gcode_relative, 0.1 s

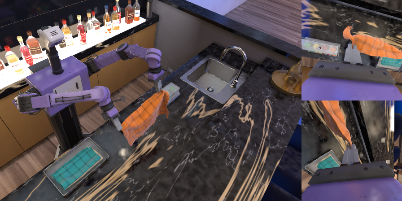R 620 -15 324, 57 3 -82, 81 -22 55, 2. L 627 297 398, 30 2 -95, 3 -100 -1, 2. Base. Camera 1121 -455 1261, -40 55 -73, 75 65 8

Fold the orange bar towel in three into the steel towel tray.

T1 G91 G1 X3.9 Y-2.5 Z1.9 A-1.6 B1.3 C2.1 S0.0
T2 G91 G1 X3.9 Y0.5 Z-11.2 A0.1 B0.4 C-0.3 S0.0
